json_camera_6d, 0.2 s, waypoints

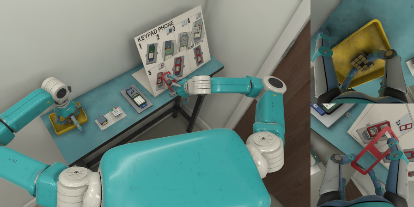R 99 -63 1012, -35 2 94, 80 -52 31, 42, tips 0 -28 123, 75 0 121, 0 28 123, -75 0 121. L -378 70 969, -4 58 81, 70 -56 44, 33, tips 0 23 111, 89 0 114, 0 -23 111, -88 0 115. Base. Camera 855, 4 -58 -82
{"right": {"position": [0.099, -0.063, 1.012], "rotation": [-0.489, -0.857, -0.164, 0.799, -0.515, 0.309], "gripper": 0.042, "thumb": [0.000, -0.028, 0.123], "index": [0.075, 0.000, 0.121], "middle": [0.000, 0.028, 0.123], "ring": [-0.075, 0.000, 0.121]}, "left": {"position": [-0.378, 0.070, 0.969], "rotation": [-0.712, -0.590, 0.382, 0.701, -0.564, 0.437], "gripper": 0.033, "thumb": [0.000, 0.023, 0.111], "index": [0.089, 0.000, 0.114], "middle": [0.000, -0.023, 0.111], "ring": [-0.088, 0.000, 0.115]}, "base": [0.000, 0.000, 0.000]}

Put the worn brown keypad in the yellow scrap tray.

{"right": {"position": [0.099, -0.063, 1.012], "rotation": [-0.489, -0.857, -0.165, 0.799, -0.515, 0.309], "gripper": 0.027, "thumb": [0.000, -0.010, 0.115], "index": [0.075, 0.000, 0.122], "middle": [0.000, 0.002, 0.111], "ring": [-0.075, 0.000, 0.122]}, "left": {"position": [-0.378, 0.074, 0.973], "rotation": [-0.712, -0.590, 0.381, 0.701, -0.564, 0.436], "gripper": 0.029, "thumb": [0.000, 0.022, 0.110], "index": [0.089, 0.000, 0.114], "middle": [0.000, -0.020, 0.110], "ring": [-0.092, 0.000, 0.111]}, "base": [0.000, 0.000, 0.000]}
